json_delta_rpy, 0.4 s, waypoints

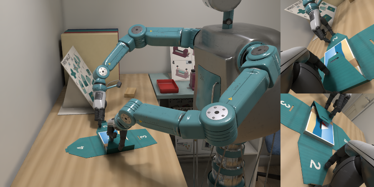R 556 -179 17, 0 -2 -100, 34 94 -2, 28, tips 15 17 124, 15 76 125, 7 44 75. L 531 64 39, 6 -15 -99, -36 92 -16, 28, tips 15 -17 124, 15 -76 125, 6 -43 74. Base. Camera 685 1042 590, -23 -91 -34, -97 25 0

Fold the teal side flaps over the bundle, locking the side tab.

{"right": {"position": {"x": -1.1, "y": 0.7, "z": -3.9}, "rotation": {"roll": -0.3, "pitch": 0.3, "yaw": 0.2}, "grip": 0.32, "thumb": {"thumb_x": 0.2, "thumb_y": 0.2, "thumb_z": 1.1}, "index": {"index_x": -1.0, "index_y": 6.0, "index_z": 1.0}, "middle": {"middle_x": 0.0, "middle_y": 0.0, "middle_z": 0.1}}, "left": {"position": {"x": -4.6, "y": -2.8, "z": -2.7}, "rotation": {"roll": -3.9, "pitch": -1.4, "yaw": 10.7}, "grip": 0.28, "thumb": {"thumb_x": 0.0, "thumb_y": -0.4, "thumb_z": 0.0}, "index": {"index_x": 1.0, "index_y": 0.0, "index_z": 1.0}, "middle": {"middle_x": 0.0, "middle_y": -0.4, "middle_z": 0.2}}, "base": {"forward": -0.2, "left": 0.2, "turn_left": 0.0}}
